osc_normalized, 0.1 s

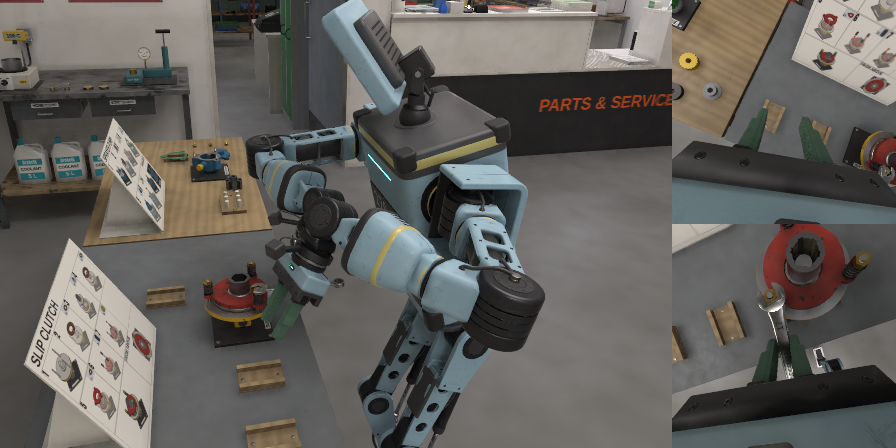R 352 66 148, 37 -6 -93, -13 -99 1, 18. L 427 360 254, 51 11 -86, 20 -98 0, 45. Base. Camera 536 1187 855, -23 -87 -44, -97 24 2

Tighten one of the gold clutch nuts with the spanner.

[0.000, 0.005, 0.000, 0.004, -0.004, -0.022, 0.99, 0.000, 0.000, 0.000, 0.000, 0.000, 0.000, 0.19, 0.000, 0.000, 0.000]
